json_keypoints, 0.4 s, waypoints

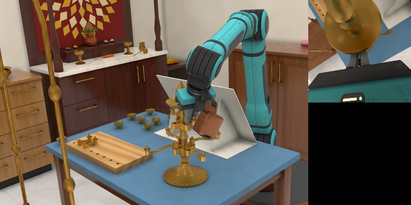R 578 412 229, 3 -48 -88, -100 -6 0, 8. Base. Camera 1002 1486 642, -27 -92 -29, -95 30 -7
{"arm": {"points": [573.5, 469.0, 334.5, 591.8, 412.9, 229.0, 563.4, 411.1, 228.9]}, "base": [0.0, 0.0, 0.000]}

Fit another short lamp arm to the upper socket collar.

{"arm": {"points": [573.6, 469.1, 326.9, 587.9, 413.0, 221.3, 567.5, 411.7, 221.2]}, "base": [-0.1, 0.0, 0.000]}
